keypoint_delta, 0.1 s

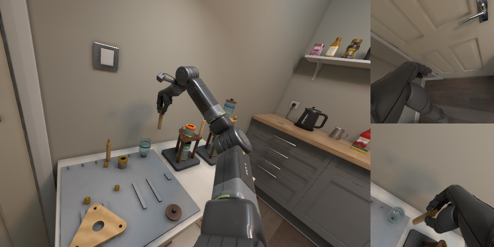R -63 227 649, -3 100 2, -61 -3 79, 10, tips 15 33 124, 21 59 127, 4 58 127, -10 41 66, -22 39 60. L -440 115 0, 0 100 0, 92 0 -38, 96, tips 15 12 123, 21 -106 124, 4 -106 125, -13 -107 122, -28 -104 102. Base. Head -68 17. Camera 498, 9 37 92, 97 -23 0

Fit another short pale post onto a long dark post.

R546485523492499510505500493t500508497i500496499m501496498r500500500l500500499 L500500500 B500500500 E501500
